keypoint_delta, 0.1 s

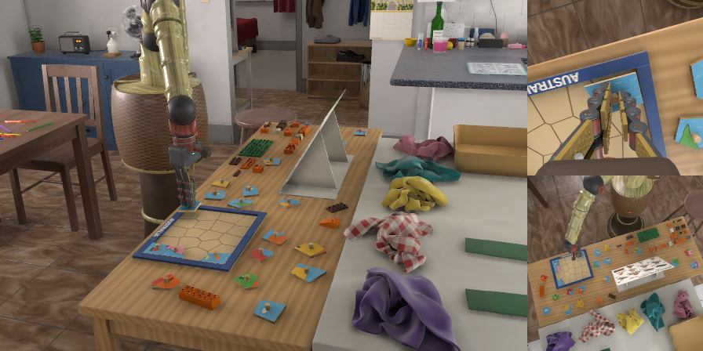R -244 666 1443, 0 100 0, 50 0 87, 9. Base. Camera 725, -1 38 92, 100 3 0

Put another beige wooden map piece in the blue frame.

R502516502504500509495500493 B500500500
